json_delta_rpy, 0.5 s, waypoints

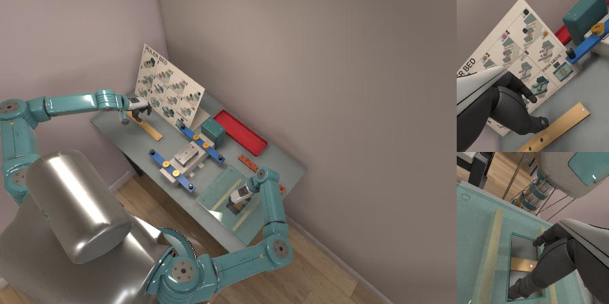R 418 -260 42, 0 0 -100, -75 67 0, 58, tips 16 -3 125, 15 95 127, 6 43 74. L 522 285 151, 0 0 -100, -98 22 0, 19, tips 15 -23 125, 15 -71 126, 6 -43 74. Base. Camera 109 -297 1120, 42 16 -90, 48 -87 7

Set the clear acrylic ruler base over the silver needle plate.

{"right": {"position": {"x": -0.9, "y": 0.2, "z": 0.1}, "rotation": {"roll": 0.1, "pitch": 0.0, "yaw": 0.4}, "grip": 0.46, "thumb": {"thumb_x": -0.8, "thumb_y": 10.5, "thumb_z": -0.7}, "index": {"index_x": 0.0, "index_y": -9.8, "index_z": -1.5}, "middle": {"middle_x": 0.0, "middle_y": 0.0, "middle_z": 0.1}}, "left": {"rotation": {"roll": 0.2, "pitch": -0.1, "yaw": 0.5}, "grip": 0.49, "thumb": {"thumb_x": -0.1, "thumb_y": 18.5, "thumb_z": 0.0}, "index": {"index_x": 0.0, "index_y": -18.0, "index_z": 0.0}, "middle": {"middle_x": -0.1, "middle_y": -0.2, "middle_z": -0.5}}}
